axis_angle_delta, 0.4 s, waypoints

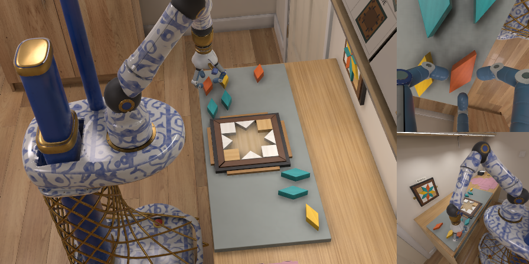R 319 306 847, 0 0 -100, -98 18 0, 47, tips 0 -32 132, 27 16 133, -28 16 133. Base. Camera 283 -1316 2230, 0 70 -71, 100 -6 -7

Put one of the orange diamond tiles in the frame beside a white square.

position: 0.1 0.0 -1.1; gripper: 4.7; thumb: 0.0 0.0 0.1; index: 0.0 0.0 0.0; middle: 0.0 0.0 0.0
